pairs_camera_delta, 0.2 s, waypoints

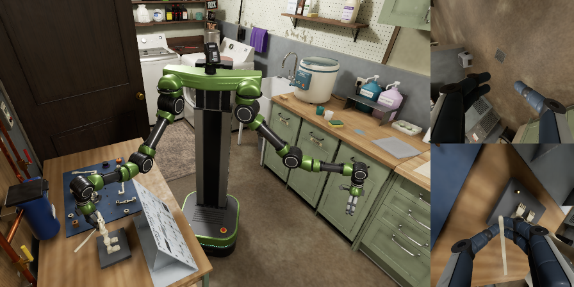R -553 392 1165, 34 88 33, 85 -14 -51, 2, tips 0 -11 145, 12 8 146, -12 7 147. L 737 372 1346, -27 96 -5, 54 19 82, 40, tips 0 29 146, 12 -28 147, -12 -28 147. Base. Camera 1069, 2 -83 -55

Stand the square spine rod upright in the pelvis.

R: position x=+13 y=-40 z=-3 rotation rx=-16.7 ry=+2.2 rz=+5.4 grip=-2 thumb thumb_x=+0 thumb_y=+18 thumb_z=-8 index index_x=+0 index_y=-14 index_z=-6 middle middle_x=+0 middle_y=-15 middle_z=-8 | L: position x=+0 y=+0 z=+0 grip=+1 thumb thumb_x=+0 thumb_y=-1 thumb_z=+0 index index_x=+0 index_y=+0 index_z=+0 middle middle_x=+0 middle_y=+0 middle_z=+0 | base forward=+0 left=+0 turn_left=+0.0
